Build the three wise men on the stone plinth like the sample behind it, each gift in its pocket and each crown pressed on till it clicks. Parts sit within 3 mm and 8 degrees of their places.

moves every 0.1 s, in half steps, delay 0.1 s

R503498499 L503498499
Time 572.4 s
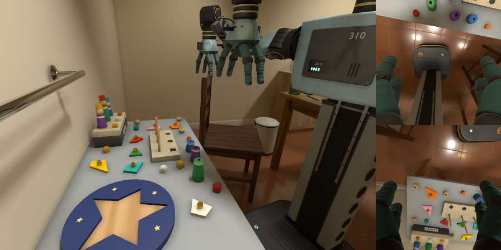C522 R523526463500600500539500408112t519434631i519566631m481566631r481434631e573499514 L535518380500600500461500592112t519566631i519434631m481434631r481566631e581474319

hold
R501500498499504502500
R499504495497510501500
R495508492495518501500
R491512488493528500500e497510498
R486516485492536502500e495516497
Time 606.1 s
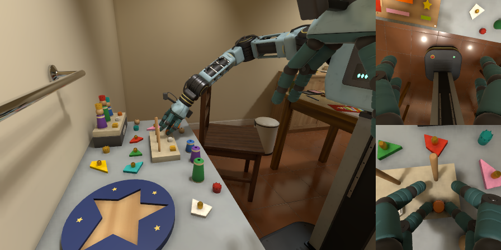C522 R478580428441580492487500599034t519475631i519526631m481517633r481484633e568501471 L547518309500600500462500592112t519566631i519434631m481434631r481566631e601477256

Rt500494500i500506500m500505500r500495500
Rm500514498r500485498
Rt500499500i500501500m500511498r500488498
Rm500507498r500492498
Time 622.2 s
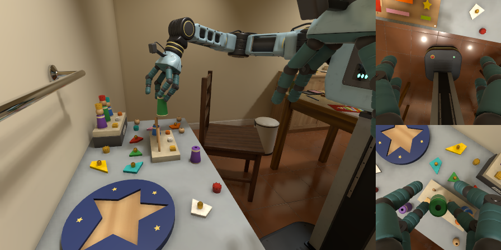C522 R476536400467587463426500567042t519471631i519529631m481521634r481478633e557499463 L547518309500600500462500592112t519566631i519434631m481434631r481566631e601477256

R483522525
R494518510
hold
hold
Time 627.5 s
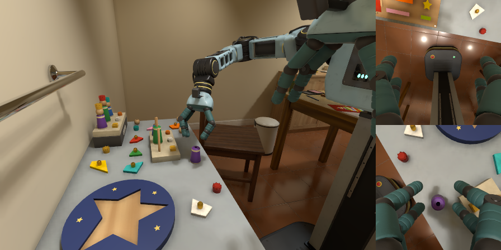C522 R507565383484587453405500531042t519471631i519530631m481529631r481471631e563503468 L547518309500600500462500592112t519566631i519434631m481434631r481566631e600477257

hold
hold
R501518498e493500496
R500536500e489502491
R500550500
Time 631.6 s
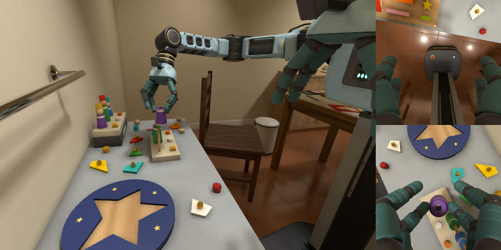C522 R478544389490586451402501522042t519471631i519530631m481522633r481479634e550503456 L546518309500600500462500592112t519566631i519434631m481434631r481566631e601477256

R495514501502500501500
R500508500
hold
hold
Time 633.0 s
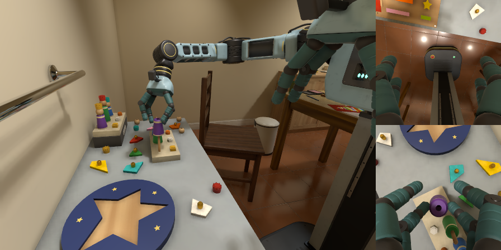C522 R476556389489587451402500522042t519471631i519530631m481522633r481479634e549505454 L547518309500600500462500592112t519566631i519434631m481434631r481566631e601477256

R504582500
R505552499
R503524499
hold
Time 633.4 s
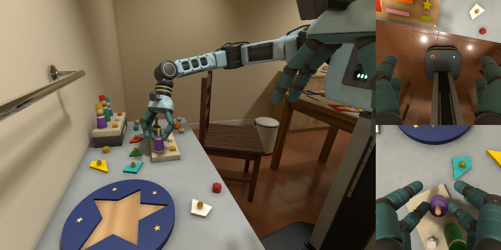C522 R476570389490587451402500521042t519471631i519530631m481522633r481479634e548509453 L547518309500600500462500592112t519566631i519434631m481434631r481566631e601477256

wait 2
Rm500496499r500504499
Rm500499500r500501500
Rt500499500i500501500m500501500r500499500
R503494499t500496500i500504500m500504500r500497500
R503472499m500505500r500496500
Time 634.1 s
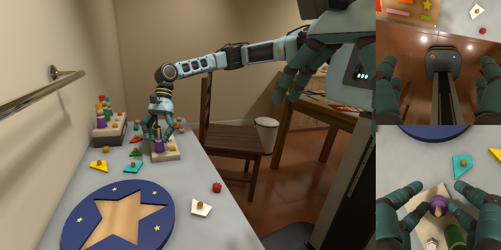C522 R476571389489587451402500522042t519471631i519530631m481522634r481478634e548510452 L547518309500600500462500592112t519566631i519434631m481434631r481566631e601477256

R505442503500502500500t500501500i500499500
R511410520500508500500m500509498r500490498
R518392543500516500500m500505498r500494498
R528396575500526500500m500503498r500496498
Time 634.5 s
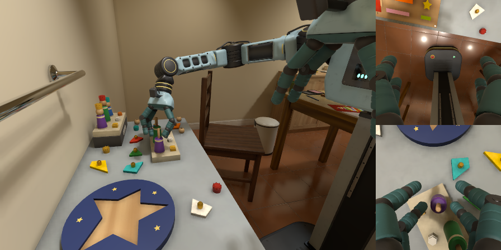C522 R476564390489587451403500523045t519470631i519531631m481527633r481473634e549508454 L547518309500600500462500592112t519566631i519434631m481434631r481566631e601477256

R537414603500536500500m500500499r500500499
R543442623500542500500m500499499r500501499
R549470633500546500500
R550498636500548500500
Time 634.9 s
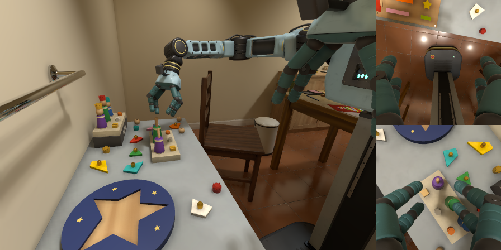C522 R481550404480587454408500539043t519471631i519530631m481530631r481470632e559501465 L547518309500600500462500592112t519566631i519434631m481434631r481566631e601477256

R551522634500546500500
R546548627501544498500
R543570616501540498500
R536590593501532498500
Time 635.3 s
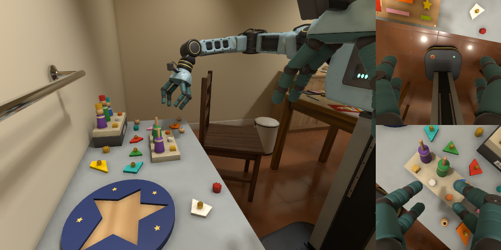C522 R488552425469586460421499561043t519471631i519530631m481529631r481471631e576494475 L547518309500600500462500592112t519566631i519434631m481434631r481566631e601477256

R528600570500524500500e523498509
R519596546500516500500
R513580526
R507552511
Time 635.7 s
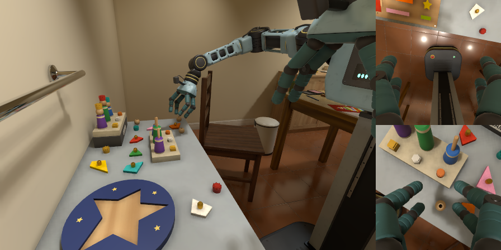C522 R492567438464586465431500572043t519471631i519530631m481529631r481471631e581492477 L547518309500600500462500592112t519566631i519434631m481434631r481566631e601477256

hold
hold
hold
hold
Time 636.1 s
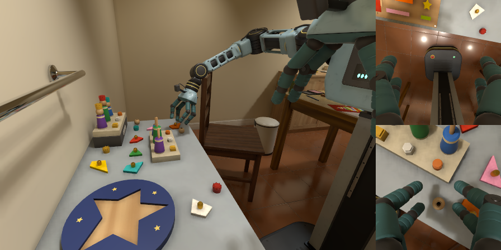C522 R493574440463586466432500574043t519471631i519530631m481529631r481471631e580494477 L547518309500600500462500592112t519566631i519434631m481434631r481566631e601477256

R503518499
R501536498
R503550499
R501552498
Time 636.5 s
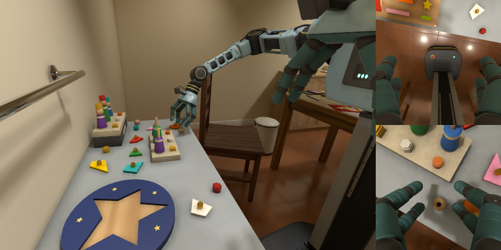C522 R493576440463587466432500574043t519471631i519530631m481529631r481471631e579494477 L547518309500600500462500592112t519566631i519434631m481434631r481566631e601477256

R503544499
R503532499
R503518499
hold
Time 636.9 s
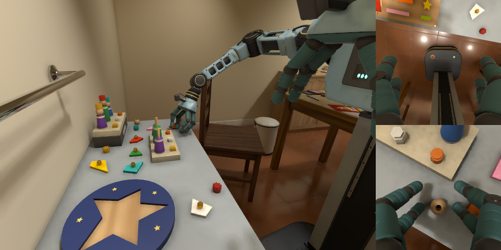C522 R493584440463586466432500574043t519471631i519530631m481529631r481471631e576496476 L547518309500600500462500592112t519566631i519434631m481434631r481566631e601477256

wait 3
Rm500497501r500503501
hold
hold
Rm500497501r500503501
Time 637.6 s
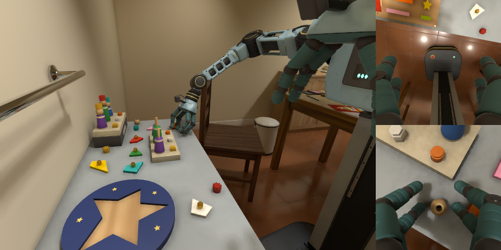C522 R493585440463587466432500574043t519471631i519530631m481528632r481472632e576497475 L547518309500600500462500592112t519566631i519434631m481434631r481566631e601477256

hold
Rm500497501r500503501
Rm500497501r500503501
Rm500497500r500504500
Rm500496500r500504500
Rm500496500r500505500
Rm500496500r500505500
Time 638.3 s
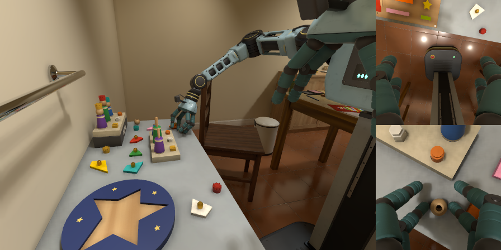C522 R493585440463587466432500574043t519471631i519530631m481523633r481478633e576497475 L547518309500600500462500592112t519566631i519434631m481434631r481566631e601477256

Rm500496500r500505500
Rm500495500r500506499
Rm500495499
R503486499
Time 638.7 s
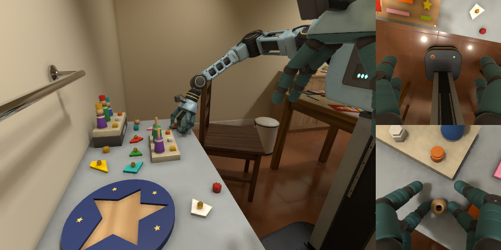C522 R493585440463587466432500574043t519471631i519530631m481521633r481481633e576497475 L547518309500600500462500592112t519566631i519434631m481434631r481566631e601477256

R501464498
R496434495
R487406490
R473392482
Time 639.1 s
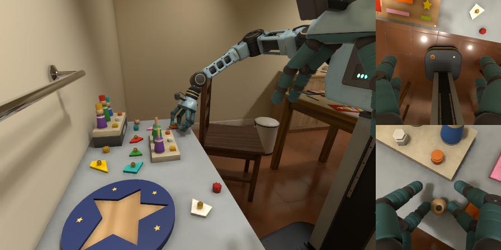C522 R493581440463587466432500574043t519471631i519530631m481520633r481481633e578495476 L547518309500600500462500592112t519566631i519434631m481434631r481566631e601477256

R459392471
R440402460
R426414449
R413432442
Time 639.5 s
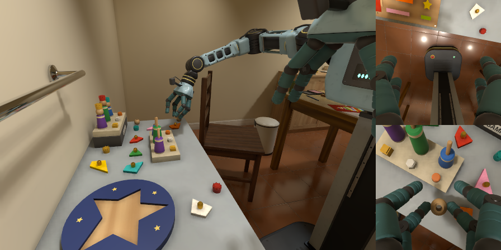C522 R487565436463587466432500574043t519471631i519530631m481520633r481481633e577494476 L547518309500600500462500592112t519566631i519434631m481434631r481566631e601477256

R407450438
R413470442
R434490454
R458506468
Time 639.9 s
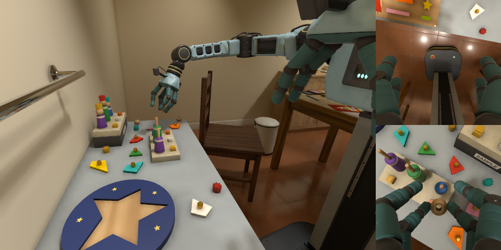C522 R472556427464587466432501573043t519471631i519530631m481520633r481481633e565500470 L547518309500600500462500592112t519566631i519434631m481434631r481566631e601477256

R480514483
R492516493
hold
hold
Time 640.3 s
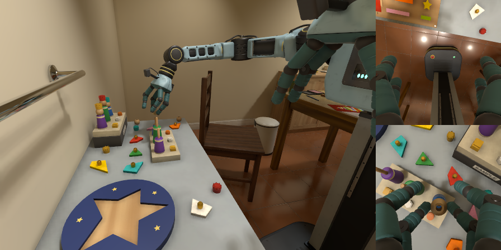C522 R467557423464587466432500574043t519471631i519530631m481520633r481481633e560502466 L547518309500600500462500592112t519566631i519434631m481434631r481566631e601477256

hold
hold
hold
R503504499
R504514498
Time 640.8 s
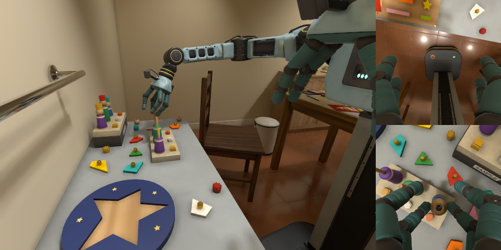C522 R467558423463587466432500574043t519471631i519530631m481520633r481481633e560502466 L547518309500600500462500592112t519566631i519434631m481434631r481566631e601477256

R504524498
R504530498
R504538500
R503544499e492504493
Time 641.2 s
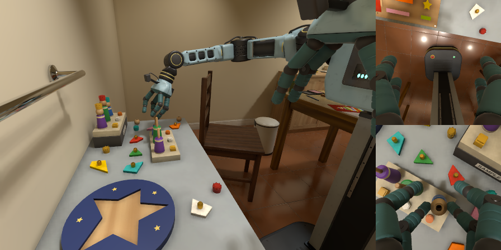C522 R467562423463587466432500574043t519471631i519530631m481520633r481481633e560503465 L547518309500600500462500592112t519566631i519434631m481434631r481566631e601477256

R503540499
R503528499
R503516499
hold
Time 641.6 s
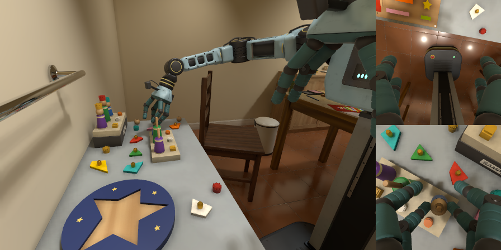C522 R467568423463586466432500574043t519471631i519530631m481520633r481481633e559504465 L547518309500600500462500592112t519566631i519434631m481434631r481566631e601477256

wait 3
Rm500498499r500503499
Rm500501500r500501500
Rt500498500i500502500m500502500r500498500
R503494499t500495500i500505500m500504500r500495500
R503474499t500497500i500503500
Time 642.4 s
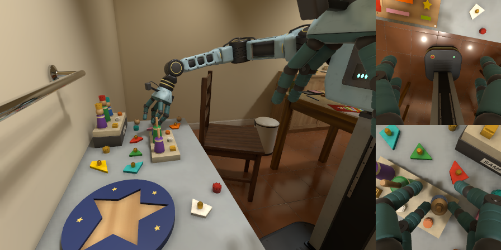C522 R467569423463587466432500574044t519470631i519530631m481522633r481480634e559504464 L547518309500600500462500592112t519566631i519434631m481434631r481566631e601477256

R505452503t500502500i500499500m500506499r500493499
R510442518500504500500i500497500m500508498r500491498
R519448539500508500500m500505498r500493498
R530464571500514500500r500496499
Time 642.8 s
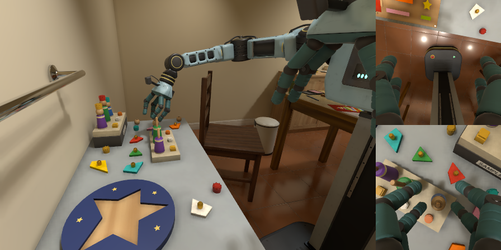C522 R467563425463587466433500574044t519470631i519531631m481529632r481472632e560502466 L547518309500600500462500592112t519566631i519434631m481434631r481566631e601477256

R541478601500520500500m500500499r500499499
R550494620500522500500
R554506629500524500500r500501500
R555516630500524500500r500501500
